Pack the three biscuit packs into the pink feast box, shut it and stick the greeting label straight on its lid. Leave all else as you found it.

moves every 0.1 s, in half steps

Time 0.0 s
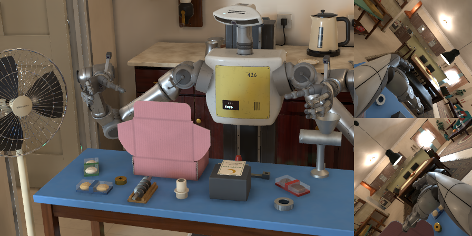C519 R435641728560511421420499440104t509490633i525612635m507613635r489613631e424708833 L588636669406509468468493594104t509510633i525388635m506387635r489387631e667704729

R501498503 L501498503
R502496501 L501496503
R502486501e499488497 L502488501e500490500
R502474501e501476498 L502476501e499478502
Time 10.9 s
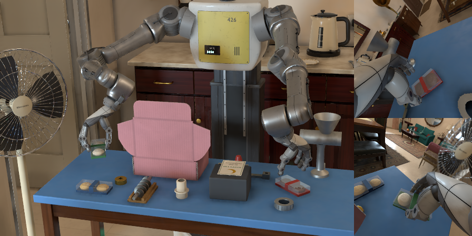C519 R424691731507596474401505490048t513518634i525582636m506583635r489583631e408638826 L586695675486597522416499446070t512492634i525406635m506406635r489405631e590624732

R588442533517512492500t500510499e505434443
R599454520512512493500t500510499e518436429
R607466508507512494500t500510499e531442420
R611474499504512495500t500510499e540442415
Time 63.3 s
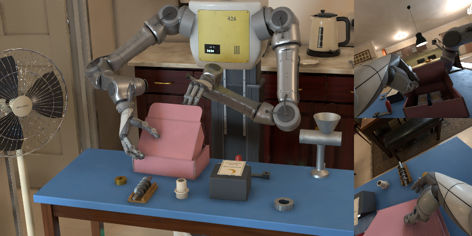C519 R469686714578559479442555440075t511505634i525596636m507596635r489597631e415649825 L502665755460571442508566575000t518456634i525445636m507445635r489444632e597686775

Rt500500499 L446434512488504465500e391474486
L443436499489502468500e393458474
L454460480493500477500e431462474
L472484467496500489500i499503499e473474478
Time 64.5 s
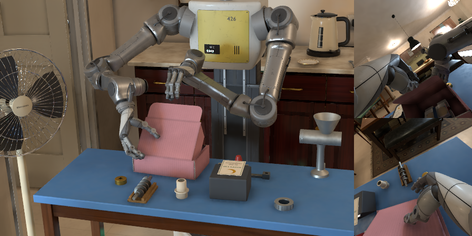C519 R469686714578559479441555440074t511506634i525596636m507596635r489597631e415649825 L489654751477574437526567570000t518455634i525445636m507445635r489444632e576678770

hold
hold
R502498505 L499510488502502501500
R503500508499502502500 L495520478501502503500
Rt500499499 L498526486498502504500
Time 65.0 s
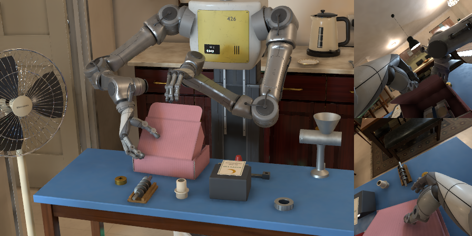C519 R469686715577560478441555441074t511506634i525596636m507596635r489597631e415649826 L488656749477575438526567570000t518455634i525445636m507445635r489444632e578678770

L502528501495502502500
L507532512493500501500t500494499i499507498m500501500r500505500
L509536518492500503500e525512508
L509540518488500506500e529510505
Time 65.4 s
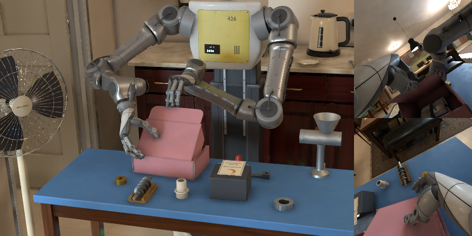C519 R469686715577560478441554441075t511505633i525596636m507596635r489597631e415650826 L489662750475571434525570566000t518455634i526445636m507446635r489448632e582680771

Rr499500500 L508542515483500508500t500494498
Rr499499500 L507544512479500508500
Rr498497500 L506548507478500509500
L502550501478500509500
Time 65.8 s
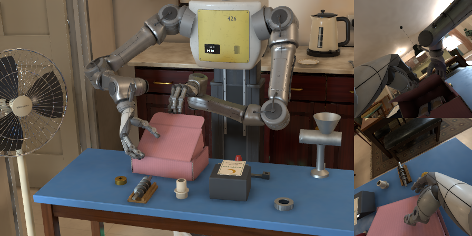C519 R469686715577560478441554440075t511505633i525596636m507596635r490602631e415649826 L490670753471559425521580556000t518455634i526446636m507446635r489449631e588683773

R504500502r498493501 L499548497478500509500e518500495
Rr498490501 L497546492481500507500
Rr497487502 L496544485485500504500
Rr496483502 L494540480495500502500
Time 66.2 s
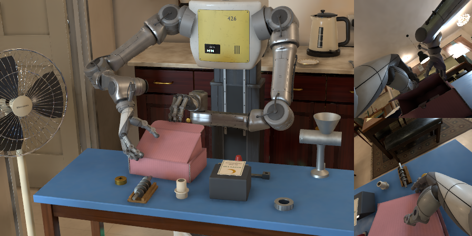C519 R468686714576561477440553439075t511505633i525596636m507597635r491609630e415649826 L490678753468547417517588544000t517456634i526446636m507446635r489450631e591683773

Rr496481502 L493538477503500499500
Rr496478502 L492530479511500496500
Rr496477501 L496520485513500495500t501492497m500502499
Rr497481500 L499510493t501492497i499501499r500495500
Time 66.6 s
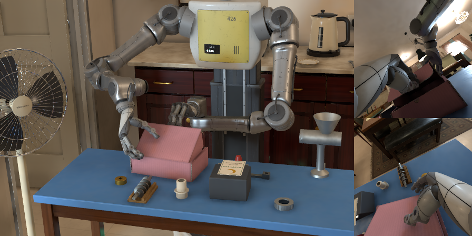C519 R468686715576561478440553440075t511505633i525596636m507597635r488597631e415649826 L489685749469552420518586548000t517456634i525448635m507446635r489449631e592684774

Lt501491497i499502499
Lt501490497
Rr500492500 Lt501489496i499504498
Rr500493500 Lt501488496i498505498m499502499
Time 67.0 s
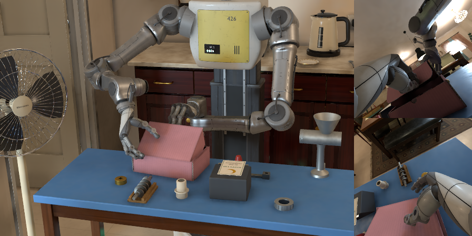C519 R469686715577560478441554440075t511505633i525596636m507597635r487591631e415650826 L489685749469553421519585549000t518455634i525447635m507446635r489445631e592684774

Rr500494500 L501498498500502500500t501487495i498506497
R506498507493500501500r501495500 L504504491505506498500t501486495i498507497m500503499
R508500511485500504500r501496500 L507510486508508497500t501485495
R507502512479502508500r501498500 L503516484512506494500t501488496i498507497m500502499e514492484
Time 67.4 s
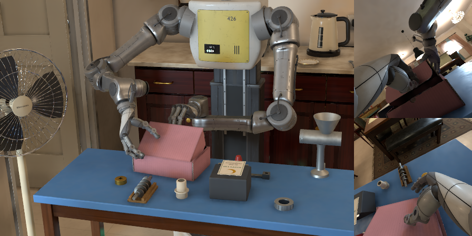C519 R469687716576560475440550437075t511505633i525596636m507597635r488591632e415651829 L489686748467556424521583551000t518454634i525446635m507447635r489444631e594684773

R508502511478502509500r500499499 L501520485514502493500t500499499i500501499m500499500e504494491
R507504512476500509500r500500499 L498520486517500492500e499498497
R507504512474500508500r500501500 L498516490517500492500i500501500e497500501
R508508515471500510500t500501501r500501500 L501512498512500494500
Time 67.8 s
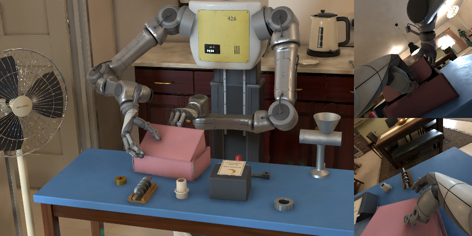C519 R470687717572559464437534430075t511505633i525596636m507597635r488592631e416658836 L489691746470565431526576560000t517456634i525446635m507446635r489444631e595683772

R508510515470500512500r500502500 L503506504
R507514514470500512500r500503500 L504502502t502491497i499504499m500501500
R507516512471500510500t500499500r501503500 L504498502t505476490i497511495m499504498
R506518512473500511500t500498500 L507492512t505475489i497512494m499504498
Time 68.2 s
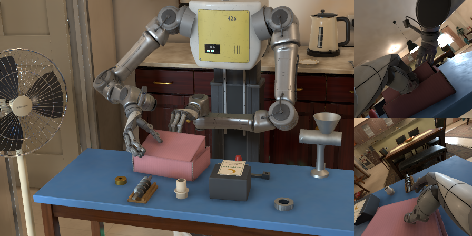C519 R471688719568556452435515425072t512508634i525596636m507597635r488596631e422669845 L489692747470567432527574562000t518456634i525447635m506449634r489444631e595684773

R506516510475500510500 L512488526t505475489i497512494
R506510507478502509500t499497500r500501500 L516486532t505476489i496514493m500504498
R506508507480500508500 L514486531t503476489i495515493
R506508505483500508500t500497499 L511490519t504480490i495514494e499500502
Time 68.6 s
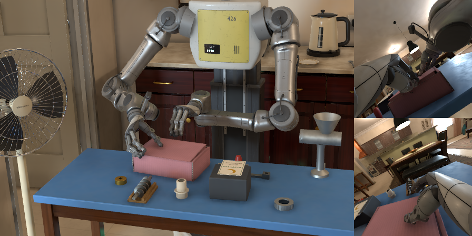C519 R471690720564552444435499424073t511507634i525596636m507597635r489597631e429677851 L491690752470567432527574561000t518451633i527445636m506449634r489444631e596685775

R505508504487500505500t499496499 L506496507t502489495i497509496m500501499
R503506504489500504500 Lt500498499i497504499m500499501
Rt499495500e513512506 Lt499503500i499502499m501497501
R503504504
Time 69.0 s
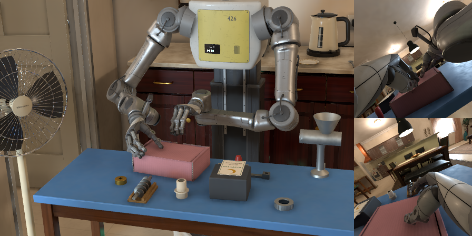C519 R471691720563550441435492424073t511507634i525596636m507597635r489597631e433681854 L492690753470567432527574561000t518453633i527444636m506448634r489444631e596685775

R503502504497502501500t499495500 Lm500498501
Lt500501500i499501500
hold
R503498499t499494499 L503496504
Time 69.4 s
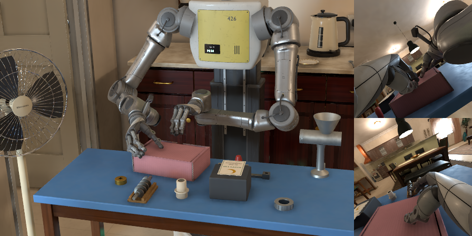C519 R471691721563549440434492425073t511507634i525596636m507597635r489597631e434682854 L492690753470567432527574561000t518455633i526444636m506446635r489444631e596685775

R496478498t499493499e480484491 L514484518500498500500t500499500
R490456498498498504500e466470488 L528472524499496502500
R489448499492490512500t500501500 L545472495497486501500t499503500i500497500m501496500r500496500
R493458501488484521500t501504501 L556480451497476501500t498511500i501488501m501488501r500491500e521496492
